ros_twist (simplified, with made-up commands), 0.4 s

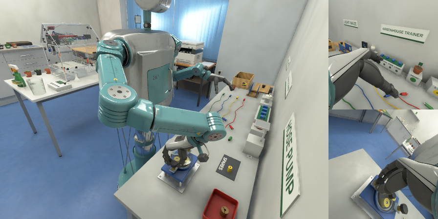R 392 -285 111, 0 1 -100, -99 -12 0, 22, tips 16 28 125, 24 65 126, 6 64 126. L 396 343 202, 66 -40 -63, -59 -80 -11, 96, tips 15 12 123, 21 -106 124, 4 -106 125. Base. Camera 572 -658 575, -46 74 -49, 83 55 4

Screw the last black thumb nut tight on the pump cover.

right_twist: {linear: {x: 0.001, y: 0.000, z: 0.002}, angular: {x: 0.00, y: 0.01, z: -0.08}}
right_gripper: {position: 0.005}
right_thumb: {thumb_x: 0.003, thumb_y: 0.045, thumb_z: -0.011}
right_index: {index_x: -0.002, index_y: -0.010, index_z: -0.003}
right_middle: {middle_x: 0.000, middle_y: -0.007, middle_z: -0.006}
left_twist: {linear: {x: 0.000, y: 0.000, z: 0.000}, angular: {x: 0.00, y: 0.00, z: 0.00}}
left_gripper: {position: 0.096}
left_thumb: {thumb_x: 0.000, thumb_y: 0.000, thumb_z: 0.000}
left_index: {index_x: 0.000, index_y: 0.000, index_z: 0.000}
left_middle: {middle_x: 0.000, middle_y: 0.000, middle_z: 0.000}
cmd_vel: {linear: {x: 0.000, y: 0.000}, angular: {z: 0.000}}
